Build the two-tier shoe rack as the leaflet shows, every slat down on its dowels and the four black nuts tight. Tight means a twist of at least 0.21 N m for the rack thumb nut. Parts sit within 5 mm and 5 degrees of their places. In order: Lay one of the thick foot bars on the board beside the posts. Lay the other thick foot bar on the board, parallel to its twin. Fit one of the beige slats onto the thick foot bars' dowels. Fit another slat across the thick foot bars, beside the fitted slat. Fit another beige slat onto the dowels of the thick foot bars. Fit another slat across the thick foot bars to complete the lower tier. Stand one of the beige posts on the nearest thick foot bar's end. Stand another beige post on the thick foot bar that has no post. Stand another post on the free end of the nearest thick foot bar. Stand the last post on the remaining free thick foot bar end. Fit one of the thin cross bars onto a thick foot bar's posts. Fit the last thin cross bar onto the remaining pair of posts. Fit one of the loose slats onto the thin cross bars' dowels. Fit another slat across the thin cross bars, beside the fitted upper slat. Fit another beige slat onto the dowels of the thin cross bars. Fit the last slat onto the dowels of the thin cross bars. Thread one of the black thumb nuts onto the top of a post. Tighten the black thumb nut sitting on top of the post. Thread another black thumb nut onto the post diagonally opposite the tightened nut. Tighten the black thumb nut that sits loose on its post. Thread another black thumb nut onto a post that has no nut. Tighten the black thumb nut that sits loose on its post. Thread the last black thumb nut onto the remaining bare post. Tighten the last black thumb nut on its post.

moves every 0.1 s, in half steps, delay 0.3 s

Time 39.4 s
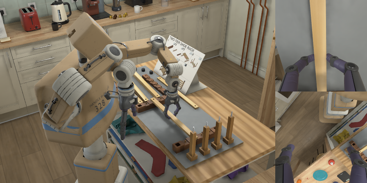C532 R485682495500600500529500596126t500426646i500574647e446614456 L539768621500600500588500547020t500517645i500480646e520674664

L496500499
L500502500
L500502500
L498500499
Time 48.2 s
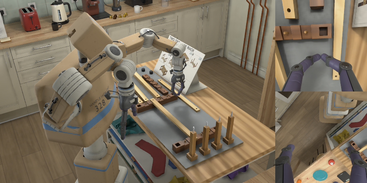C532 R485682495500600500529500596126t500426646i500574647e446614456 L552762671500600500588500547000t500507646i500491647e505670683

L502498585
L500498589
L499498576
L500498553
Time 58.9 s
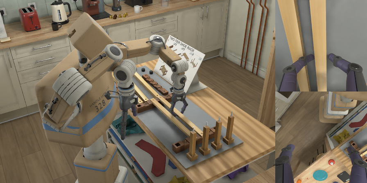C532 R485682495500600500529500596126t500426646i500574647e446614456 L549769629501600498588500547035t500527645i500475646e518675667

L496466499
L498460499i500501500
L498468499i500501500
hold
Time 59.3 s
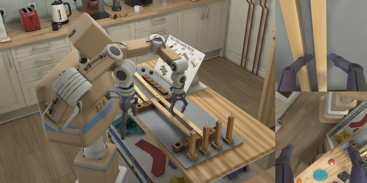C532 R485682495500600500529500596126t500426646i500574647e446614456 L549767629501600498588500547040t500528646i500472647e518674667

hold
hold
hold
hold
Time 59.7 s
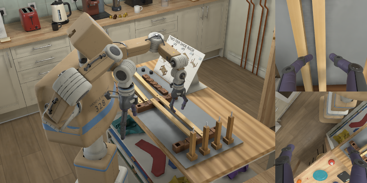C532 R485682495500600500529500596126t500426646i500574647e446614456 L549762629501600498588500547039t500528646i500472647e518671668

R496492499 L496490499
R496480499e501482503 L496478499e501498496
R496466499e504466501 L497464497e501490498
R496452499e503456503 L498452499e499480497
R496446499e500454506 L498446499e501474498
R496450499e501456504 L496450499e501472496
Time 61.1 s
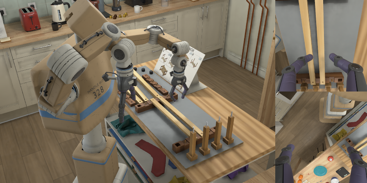C532 R485662495500600500529500596126t500426646i500574647e445594457 L549742629501600498588500547039t500528646i500472647e516659669

R496480499e508478496 L499478497e505476493
hold
hold
hold
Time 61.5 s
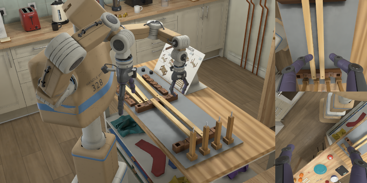C532 R485653495500600500529500596126t500426646i500574647e445585457 L549733629501600498588500547039t500528646i500472647e516652669

hold
L493496502
L482502515
L468506531
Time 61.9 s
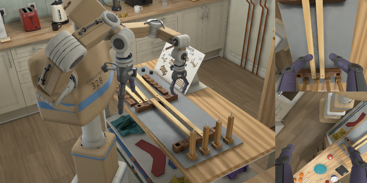C532 R485653495500600500529500596126t500426646i500574647e445585456 L549733629501600498588500547039t500528646i500472647e516651669

L448512552
L431518569
L423522579
L421522580
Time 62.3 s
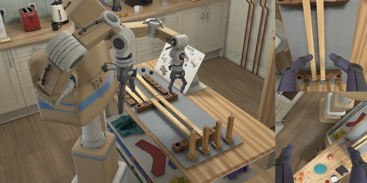C532 R485653495500600500529500596126t500426646i500574647e445585456 L546734632501600498588500547039t500528646i500472647e513651672

L423522579501500503500
R497500497 L423522579
L422524578
L422522576
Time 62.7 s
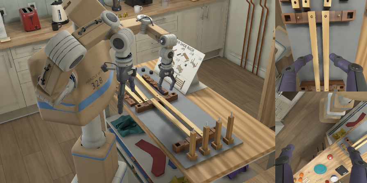C532 R485652495500600500529500596126t500426646i500574647e445585456 L532739648501600498588500547039t500528646i500472647e499649687

L421522580
L422520583
L423520579e436466520
L424522577e442472514
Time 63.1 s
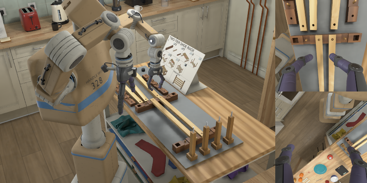C532 R485653495500600500529500596126t500426646i500574647e446585456 L516744665500600499588500547039t500528646i500472647e484644696

L424522577
L420522582502500501500
L423520579
L424520577
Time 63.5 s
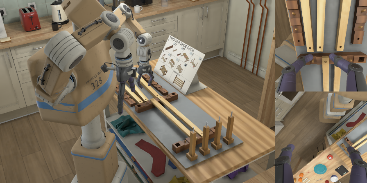C532 R485653495500600500529500596126t500426646i500574647e446585456 L500750682500600499588501547039t500528646i500472647e470637700

L423522579
L427520576
L438516561
L458510542
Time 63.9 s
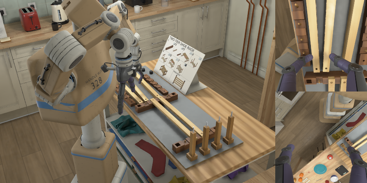C532 R485653495500600500529500596126t500426646i500574647e446585456 L484755699499600499588501547039t500528646i500472647e464632701

L478502520503500499500
L490498505
L496496499
hold
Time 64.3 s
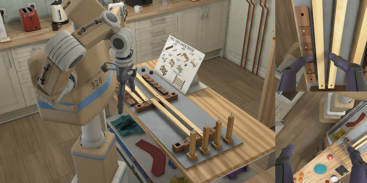C532 R485653495500600500529500596126t500426646i500574647e446585456 L472759712500600499588501547039t500528646i500472647e465634701

hold
hold
L498498499
hold
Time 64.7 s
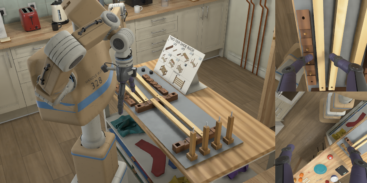C532 R485653495500600500529500596126t500426646i500574647e446585456 L471759713500600500588500547039t500528646i500472647e465634701

L499498497
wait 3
L498516499t500496499i500505499
L498538499t500489497i500515496
L498550499t500494498i500508498
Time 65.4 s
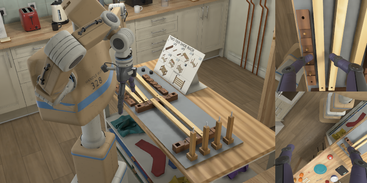C532 R485653495500600500529500596126t500426646i500574647e446585456 L471760713500600500588500547039t500528646i500472647e465634701

L496554499t500502501i500498501
L494544498
L497530497
L496514499e509520493
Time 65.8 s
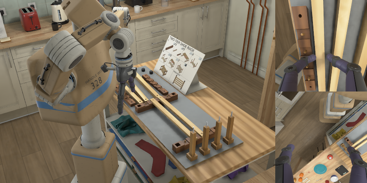C532 R485653495500600500529500596126t500426646i500574647e446585456 L471767713500600500588500547021t500520644i500482644e471641700

Le498508499
hold
hold
hold
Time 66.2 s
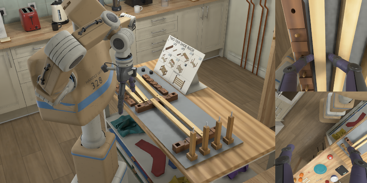C532 R485653495500600500529500596126t500426646i500574647e446585456 L471774713500600500588500547033t500526646i500475647e478650698

Lt500495500i500505500
hold
Lt500494500i500505500
Lt500495500i500499500
Lt500494498i500509497
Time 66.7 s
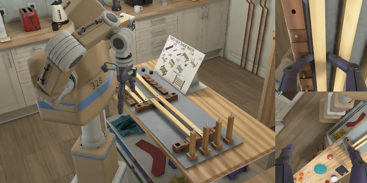C532 R485653495500600500529500596126t500426646i500574647e446585456 L471774713500600500588500547032t500525646i500476647e477650698

Lt500482492i500528488
Lt500472485i500543475
Lt500469482i500546470
L497494497t500469482i500546470
L497482497t500469483
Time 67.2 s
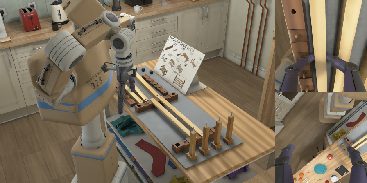C532 R485653495500600500529500596126t500426646i500574647e446585456 L471774713500600500588500547022t500519646i500479646e477650698

L499464497
Re501498503 L505436493e473434512
L514418484
L541432461
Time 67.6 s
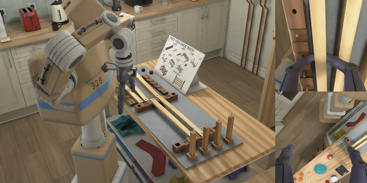C532 R485653495500600500529500596126t500426646i500574647e446585456 L471773713500600500588500547020t500517645i500480646e477648698

L569462437
L584484424
L585496422
L584502419
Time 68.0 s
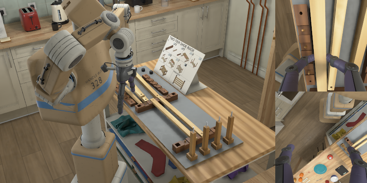C532 R484653495500600500529500596126t500426646i500574647e445585456 L475760710500600501588499547020t500517645i500480646e470634700

L581502420
L583502421
L583502421
L583502421
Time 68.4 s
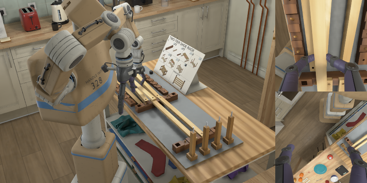C532 R485653495500600500529500596126t500426646i500574647e446585456 L493759693500600500588500547020t500517645i500480646e473636700

L583500421
L585500422
L585500422
L582502423e571548444
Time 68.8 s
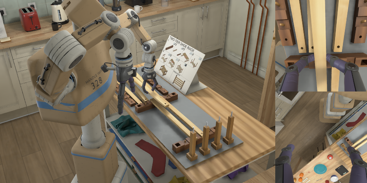C532 R485653495500600500529500596126t500426646i500574647e445585456 L511760677500600500588500547020t500517645i500480646e483646696

L581502420e574540435
L581500420
L582500423
L583500421
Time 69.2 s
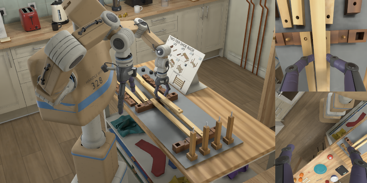C532 R485653495500600500529500596126t500426646i500574647e445585456 L530761661500600500588500547020t500517645i500480646e496657687

L582500423
L580500424
L574502429
L555506445
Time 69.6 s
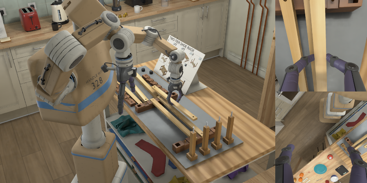C532 R485653495500600500529500596126t500426646i500574647e445584456 L548762644499600500588501547020t500517645i500480646e510664671

L533508465
L514506484
hold
hold
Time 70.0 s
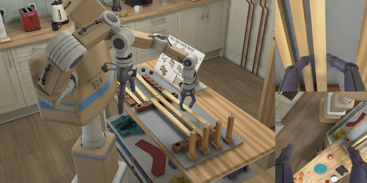C532 R485653495500600500529500596126t500426646i500574647e445584456 L563763630499600500588501547020t500517645i500480646e521667649

hold
hold
hold
L496494501
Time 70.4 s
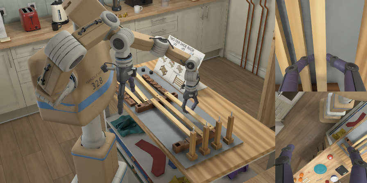C532 R485653495500600500529500596126t500426646i500574647e445584456 L565764628500600500588500547020t500517645i500480646e522667644

L494494500
L494494500
hold
hold
hold
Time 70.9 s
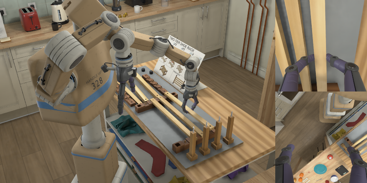C532 R485653495500600500529500596126t500426646i500574647e445584456 L566764628500600500588500547020t500517645i500480646e522667645

L494496498506500502500
L494496498509500505500
L497494497
Lt500470484
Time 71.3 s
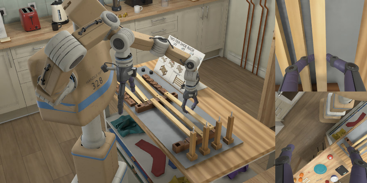C532 R485653495500600500529500596126t500426646i500574647e445584456 L565764628500600500588500547020t500517645i500480646e522667645

hold
hold
hold
L494496500
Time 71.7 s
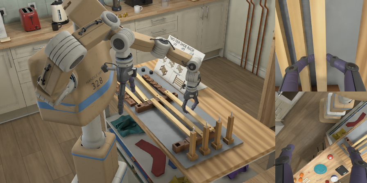C532 R485653495500600500529500596126t500426646i500574647e445584456 L565764628497600504588500547020t500517645i500480646e523667640

L494498500
L494502500
L494504500
L494504498
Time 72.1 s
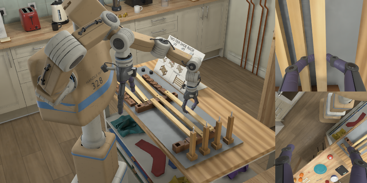C532 R485653495500600500529500596126t500426646i500574647e445584456 L565764628498600504588500547020t500517645i500480646e523667640

L494502498
L494502500
L496504501
L496504501
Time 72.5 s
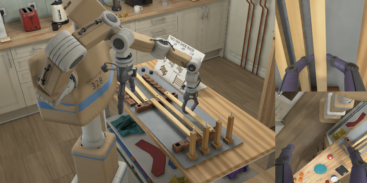C532 R485653495500600500529500596126t500426646i500574647e445584456 L565766628497600504588500547020t500517645i500480646e523668638

L496502499
L499500502
hold
L494494500
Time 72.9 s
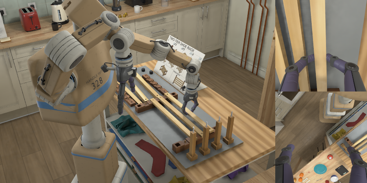C532 R485653495500600500529500596126t500426646i500574647e445584456 L565768628497600504588500547020t500517645i500480646e522669636

L489496496
L485496495
L487498495
L492498499
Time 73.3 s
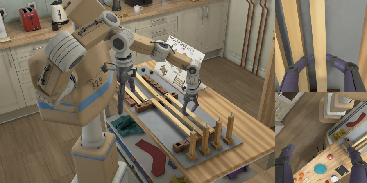C532 R485653495500600500529500596126t500426646i500574647e445584456 L566768628497600504588500547020t500517645i500480646e522670634

L497498501
L501498503
hold
L496498501
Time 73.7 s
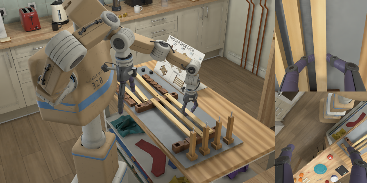C532 R485653495500600500529500596126t500426646i500574647e445584456 L565769628498600504588500547020t500518645i500480646e522670636

L492500499
L492500499
L492502499
hold
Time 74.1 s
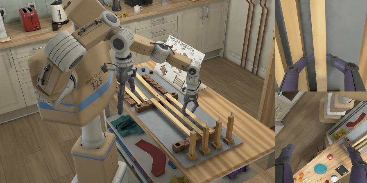C532 R485653495500600500529500596126t500426646i500574647e445584456 L566769628497600504588500547020t500517645i500480646e522670632

hold
hold
hold
L496496501
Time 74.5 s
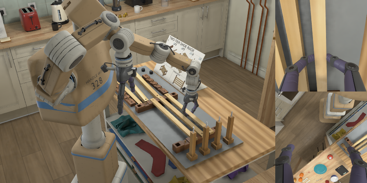C532 R484653495500600500529500596126t500426646i500574647e445584456 L566770628498600504588500547020t500518645i500480646e522670632

hold
hold
L494496500
L494494500
hold
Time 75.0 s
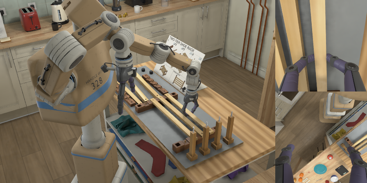C532 R485653495500600500529500596126t500426646i500574647e445584456 L566770628497600504588501547020t500517645i500480646e522670631

hold
hold
hold
hold
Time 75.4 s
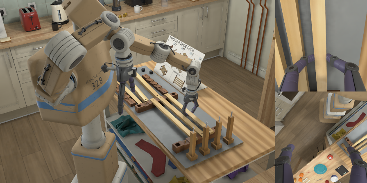C532 R485653495500600500529500596126t500426646i500574647e445584456 L566769628497600504588501547020t500517645i500480646e522670632

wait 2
Lt500476488i500539478
Lt500490496i500517494
Lt500501500i500499500
Lt500503500i500497500
Lt500504500i500496500
Lt500508500i500494500
Li500494500
Li500496500
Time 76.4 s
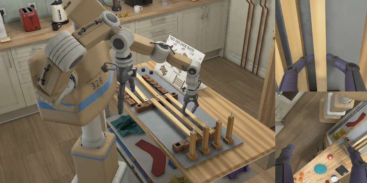C532 R485653495500600500529500596126t500426646i500574647e445584456 L566769628497600504588500547026t500520645i500477646e522670632

L492494499
L490488499t500501501
L488478504i500497501
L479466524
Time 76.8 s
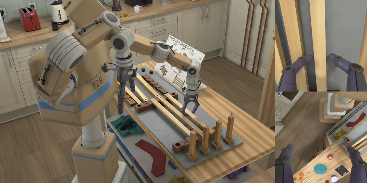C532 R485653495500600500529500596126t500426646i500574647e445584456 L566769628497600504588500547037t500528645i500473646e522670632

L466460547500502500500i500500501
L452468570i500501500
L442484586498502499500
L439492589
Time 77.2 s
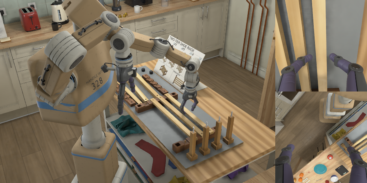C532 R485653495500600500529500596126t500426646i500574647e445584456 L563765631498600504588500547041t500528646i500471647e522668642

L438494593
L440494591497502501500
L440496591
L441496589
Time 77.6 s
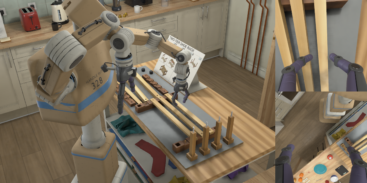C532 R485653495500600500529500596126t500426646i500574647e445584456 L552762649499600504589499546040t500528646i500472647e514665666

L438494591
L440492591498502499500
L441494589
L441494589498502499500
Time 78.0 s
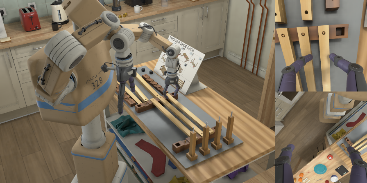C532 R485653495500600500529500596126t500426646i500574647e445584456 L540762668499600503589500545040t500528646i500472647e502661681

L440494591
L441494589
L440494591498502499500
L440492591
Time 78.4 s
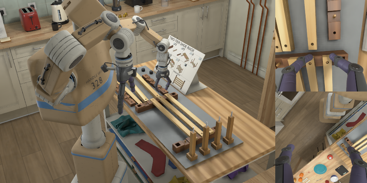C532 R485653495500600500529500596126t500426646i500574647e445585456 L528761688499600502590500544040t500528646i500472647e491654691

L440492591
L441494589
L442494588499502497500
L441494589
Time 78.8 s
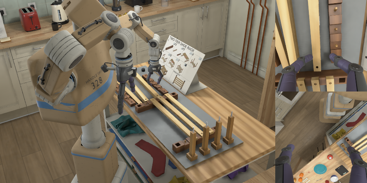C532 R485653495500600500529500596126t500426646i500574647e445585456 L516760707499600501590501543040t500528646i500472647e483648696

L444494586
L455494569
L466494549500502500500
L481496525
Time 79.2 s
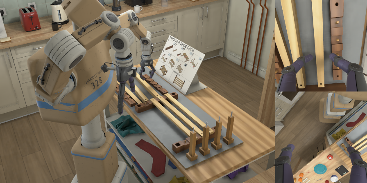C532 R485653495500600500529500596126t500426646i500574647e445585456 L505760726500600500591500542040t500528646i500472647e480645698

L491496507
hold
hold
hold
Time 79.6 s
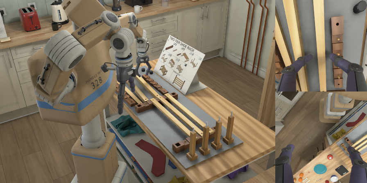C532 R485653495500600500529500596126t500426646i500574647e445585456 L499760735500600500591501541040t500528646i500472647e479648697

hold
hold
L499498497
hold
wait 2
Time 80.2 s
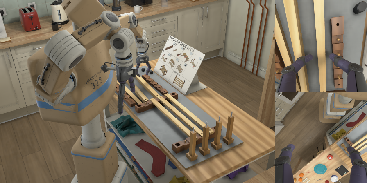C532 R485653495500600500529500596126t500426646i500574647e445585456 L499760735500600500591500541040t500528646i500472647e479648697

L497512497t500499500i500502500
L497530497
L497548497
L498558499
L498550499
